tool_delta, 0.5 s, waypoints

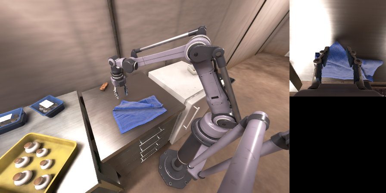R -158 450 494, 0 100 0, 83 0 56, 52. Camera 521, 0 69 73, 100 0 0

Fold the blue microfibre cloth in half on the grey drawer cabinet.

R499492553500500503500
